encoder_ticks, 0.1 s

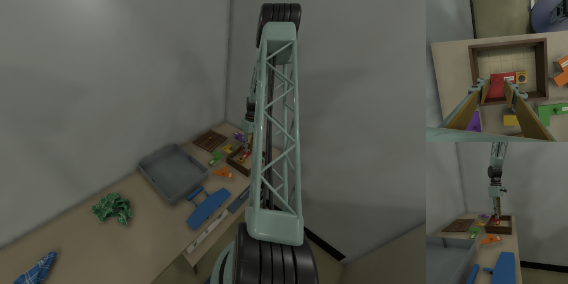R joints 54 54 99 -5 30 143, 484 -648 867, -6 1 -100, 22 98 0, 41. Torso joints 223. Base. Camera 40 150 1662, 54 -54 -65, -70 -71 0
2661,2657,3174,1991,2391,3677,41,223,0,0,2048

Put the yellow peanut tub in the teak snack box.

2643,2645,3168,1999,2407,3597,41,223,0,0,2048
